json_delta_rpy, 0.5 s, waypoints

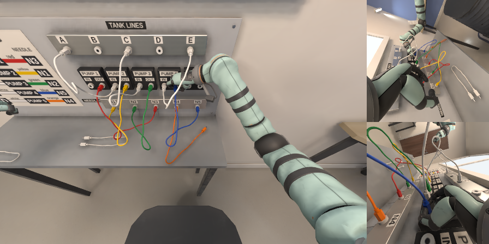R 562 38 1074, 50 33 -80, -8 94 34, 2, tips 17 28 90, 15 49 92, 6 38 52. L 346 444 1147, 46 12 -88, -26 97 0, 12, tips 15 -22 91, 15 -57 92, 5 -36 62. Base. Head 0 43. Camera 136 3 1368, 64 0 -77, 0 -100 0

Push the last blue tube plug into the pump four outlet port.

{"right": {"position": {"x": -1.5, "y": -1.3, "z": -0.7}, "rotation": {"roll": 0.0, "pitch": 0.1, "yaw": -0.1}, "grip": 0.00, "thumb": {"thumb_x": -1.4, "thumb_y": 0.6, "thumb_z": -0.3}, "index": {"index_x": 0.5, "index_y": -1.1, "index_z": -0.9}, "middle": {"middle_x": 0.0, "middle_y": -0.5, "middle_z": 0.7}}, "left": {"position": {"x": 1.5, "y": -0.5, "z": -0.2}, "rotation": {"roll": 0.1, "pitch": 0.0, "yaw": 0.0}, "grip": 0.16, "thumb": {"thumb_x": 0.2, "thumb_y": 0.1, "thumb_z": 0.0}, "index": {"index_x": -0.2, "index_y": -0.6, "index_z": 0.7}, "middle": {"middle_x": -0.8, "middle_y": -0.8, "middle_z": -0.6}}, "base": {"forward": 0.1, "left": 0.2, "turn_left": 0.0}}
